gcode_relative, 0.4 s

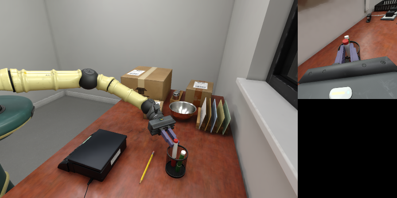R 694 -313 121, 3 -97 -25, -100 -3 -1, 15. Camera 393 -692 527, 40 81 -42, 90 -44 2

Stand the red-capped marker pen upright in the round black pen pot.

G91 G1 X-0.2 Y-0.2 Z-1.6 A0.0 B0.0 C0.0 S0.0
